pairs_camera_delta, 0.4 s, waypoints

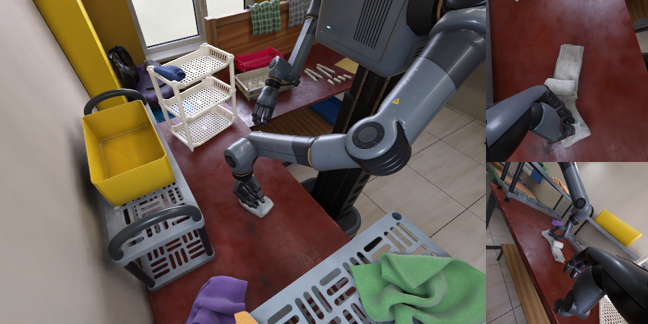R 96 -173 1003, -9 81 58, -47 48 -74, 52, tips 17 13 123, 27 81 125, 6 81 124, -16 81 121. L 55 130 825, 61 74 28, 58 -17 -80, 0, tips 16 -36 124, 24 -50 125, 6 -50 126, -13 -47 121. Base. Camera 743, -3 -66 -75

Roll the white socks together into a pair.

R: position x=+0 y=+0 z=+0 grip=+1 thumb thumb_x=+0 thumb_y=+0 thumb_z=+0 index index_x=+1 index_y=+0 index_z=-1 middle middle_x=+0 middle_y=-1 middle_z=+0 ring ring_x=+0 ring_y=+0 ring_z=+0 | L: position x=-7 y=+0 z=+8 rotation rx=-0.3 ry=+0.0 rz=+0.1 grip=+1 thumb thumb_x=+3 thumb_y=-17 thumb_z=-6 index index_x=-1 index_y=+9 index_z=-4 middle middle_x=+0 middle_y=+6 middle_z=-3 ring ring_x=-1 ring_y=-1 ring_z=+0
